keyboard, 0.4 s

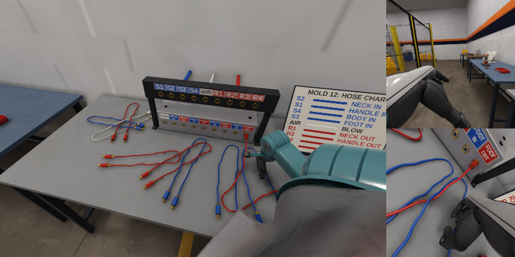R 285 612 383, 4 91 -40, 23 38 89, 14, tips 17 26 106, 17 68 107, 6 43 74. L -588 386 -141, -30 70 65, 95 25 16, 72, tips 15 12 123, 16 -106 124, 6 -44 74. Base. Head -42 42. Camera 1450, 0 67 74, 100 0 0

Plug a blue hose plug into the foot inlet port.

R> a8 f2 s22 k6 q15 j4
